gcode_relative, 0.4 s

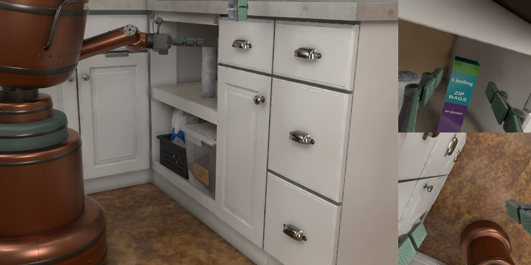R 710 24 721, 0 0 -100, 0 -100 0, 138. L 468 531 615, 97 25 -1, 25 -97 -1, 84. Camera 956 -1306 772, -25 93 -27, 97 26 1

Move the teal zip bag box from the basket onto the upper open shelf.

T1 G91 G1 X-0.1 Y0.1 Z0.0
T2 G91 G1 X-12.6 Y-2.7 Z0.1 A-0.2 B-0.1 C-0.4 S83.6
